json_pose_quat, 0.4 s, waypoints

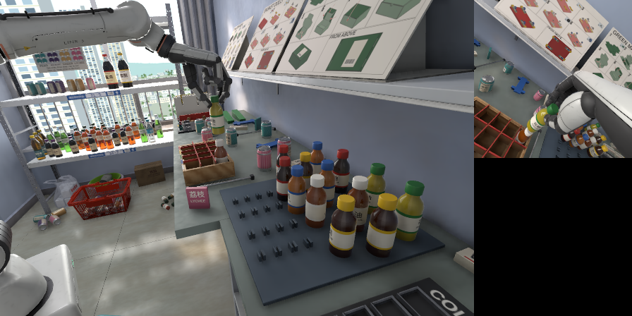R 705 -23 1110, 23 -8 -97, 92 -31 24, 18, tips 21 44 176, 34 83 177, 9 85 177, -14 61 80, -31 59 72. Base. Camera 291 -667 1219, 55 74 -39, 78 -63 -8
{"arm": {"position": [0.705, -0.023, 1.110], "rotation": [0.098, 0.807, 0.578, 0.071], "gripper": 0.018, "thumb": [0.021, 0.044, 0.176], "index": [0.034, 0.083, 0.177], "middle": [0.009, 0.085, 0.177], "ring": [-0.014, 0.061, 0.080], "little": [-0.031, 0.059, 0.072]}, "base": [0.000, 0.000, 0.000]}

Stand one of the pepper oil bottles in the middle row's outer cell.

{"arm": {"position": [0.735, 0.054, 1.074], "rotation": [0.094, 0.801, 0.586, 0.075], "gripper": 0.004, "thumb": [0.022, 0.062, 0.171], "index": [0.032, 0.076, 0.175], "middle": [0.009, 0.077, 0.174], "ring": [-0.015, 0.061, 0.079]}}
